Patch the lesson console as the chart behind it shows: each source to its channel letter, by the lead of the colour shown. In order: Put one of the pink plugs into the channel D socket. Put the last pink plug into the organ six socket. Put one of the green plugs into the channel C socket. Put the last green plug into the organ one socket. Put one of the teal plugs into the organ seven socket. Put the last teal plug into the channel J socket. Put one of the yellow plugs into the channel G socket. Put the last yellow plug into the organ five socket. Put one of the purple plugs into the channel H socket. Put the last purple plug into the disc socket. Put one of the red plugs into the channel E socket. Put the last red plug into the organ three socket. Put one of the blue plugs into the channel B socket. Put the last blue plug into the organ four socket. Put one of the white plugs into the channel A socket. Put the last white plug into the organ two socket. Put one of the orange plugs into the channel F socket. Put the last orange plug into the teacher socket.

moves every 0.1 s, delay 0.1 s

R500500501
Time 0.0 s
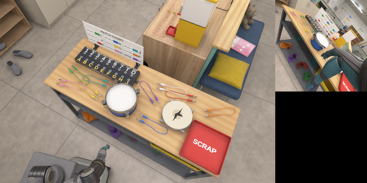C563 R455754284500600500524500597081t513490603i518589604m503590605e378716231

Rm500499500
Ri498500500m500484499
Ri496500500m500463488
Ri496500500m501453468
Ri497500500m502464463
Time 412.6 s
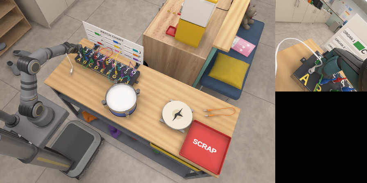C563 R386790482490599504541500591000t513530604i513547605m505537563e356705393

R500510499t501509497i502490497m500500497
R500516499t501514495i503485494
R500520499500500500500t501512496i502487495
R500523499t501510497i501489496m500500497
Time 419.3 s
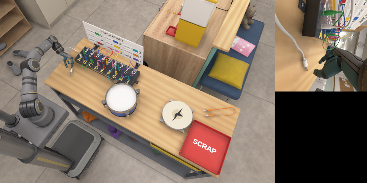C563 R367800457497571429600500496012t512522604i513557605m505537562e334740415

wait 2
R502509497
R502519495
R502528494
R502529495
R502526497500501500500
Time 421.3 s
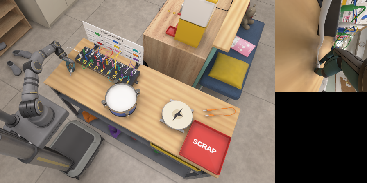C563 R367813455497570429600500495005t513527604i513551606m505537562e334746416

Rt502514495i503485494m500500497
Rt503523490i505477488
Rt503525489i505476488
Rt503525489i505476488m500500497
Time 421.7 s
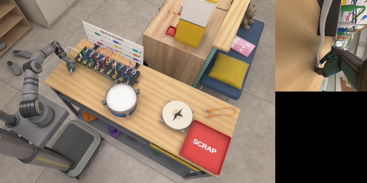C563 R367813455497570429600500495002t513528604i513548605m505537560e334746416

Rt502518493i504482492
Rt501511496i502489496m500500497
Rm500500497
hold
Rm500500498
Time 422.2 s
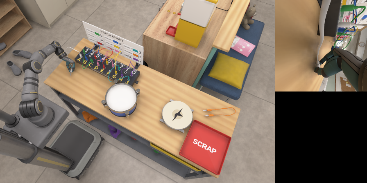C563 R367813455497570429600500495003t513528604i513549605m505537557e334746416

R501495500501500500500m500500498
R501487500501499500500
R501475500503498500500
R501464500505495500500t501512497m500501498
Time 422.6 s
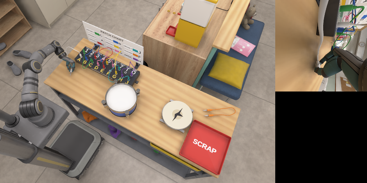C563 R367812455497571429600500496003t513528604i513549605m506537554e334745416

R502454500509492500500
R503448500512489501500
R503444500515487501500
R504442500517485502500
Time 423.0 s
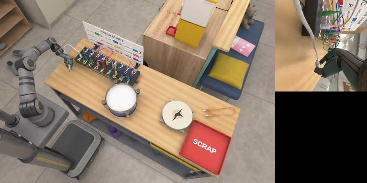C563 R368799456502576436600500503003t513527604i513549605m506538552e330730411

R504442500518484502500
R504442500518484503500
R505443500518484504500
R505443500517484505500t501515495i502486495
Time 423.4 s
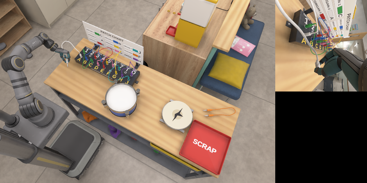C563 R369781457510588453598500520003t513527604i513549605m506538552e329711398

R506443500517484506500t502517493i503484493
R506442500517484507500t502520492i503481492
R508445500517484507500t502517494i503483493
R512449498517484508500t502514495i500485494
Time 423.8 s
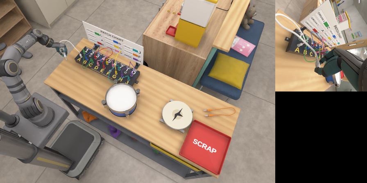C563 R370762458511596473593500538002t513529604i516549606m506538552e333698382

R519459498516484509500t504511497i498487495
R528469500516484510500t505510497i499488495
R534481506515484510500
R538490515515484511500
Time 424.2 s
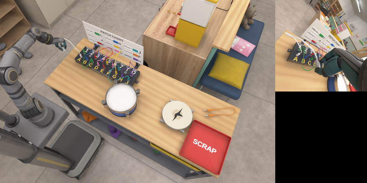C563 R375748458504600492584501554003t513528604i514549606m506538552e341691368

R539496525515485512500
R540498534515485512500t500513496
R539500539514485512500t500516494i502485494
R538502542514484513500t500518493i503483493
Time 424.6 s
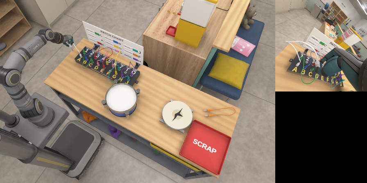C563 R386746465491599508573502568003t515528604i513549605m506538552e345692369

R535509539513484514500t502521491i504480491
R531518534513484515500t502523490i504478489
R525529526512484516500t502525489i505475488
R519540518512483516500
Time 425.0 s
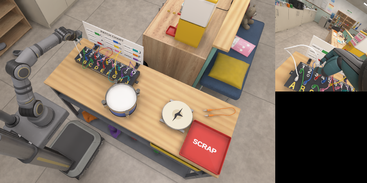C563 R397748478475595518560501580002t514529604i513549605m506538552e352697382

R514548512511483517500
R511554508510484517500
R510556506509484518500
R509557506508485517500
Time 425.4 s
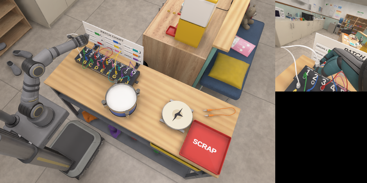C563 R402762483454586522544501590002t514529604i513549605m506538552e365705389

R508555505507486516500e539549520
R507552504506488514500e532550518
R505545503504491510500t501518493i503482492
R503537501502494507500t501511497i502489496
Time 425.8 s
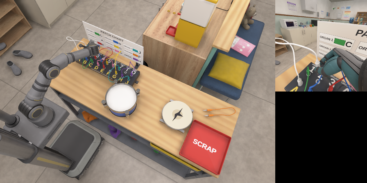C563 R404779485437575519529500596002t514529604i513549605m506538552e378720396

R501526500
R500514500501499502500i497488495
R500506500t504512496i500489495
Rt502513496i501487495
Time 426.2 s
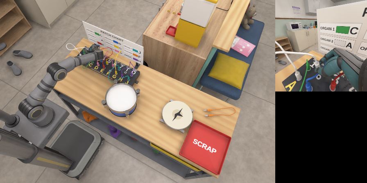C563 R404789485431571517524500597003t512528604i514549605m506538552e383729398

hold
hold
hold
hold
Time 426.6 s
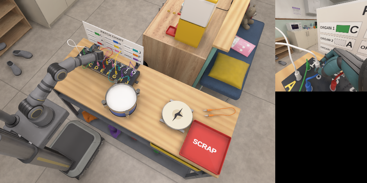C563 R404790485431570517524500597003t512528604i513549605m506538552e383729398

hold
hold
hold
R500503498499500500500
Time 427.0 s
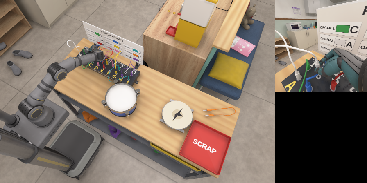C563 R404790485431570517524500597003t512528604i513549605m506538552e383729398

R499506497
R499509496498500501500
R499509497
R499509498
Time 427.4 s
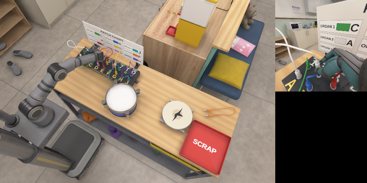C563 R404791484431570517524501597003t512528604i513549605m506538552e383730398

R500508499
hold
Rt502514495i503485495
Rt502517494i503483493
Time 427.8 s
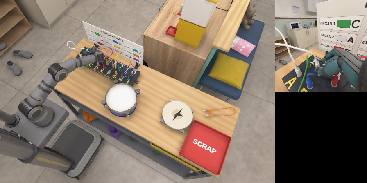C563 R404793484430570516524502597003t513528604i513549605m506538552e383731398

R500503500t502520493i504481492
Rt502522491i504478490
Rt502525489i505476488
R500500500t503527488i506474487
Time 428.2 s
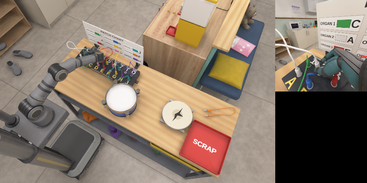C563 R404793484430570516524502597003t513528604i513548605m506538552e383731398

R500494499
R500492499
Rt503527488i505474486
R500495500t503521492i504480491
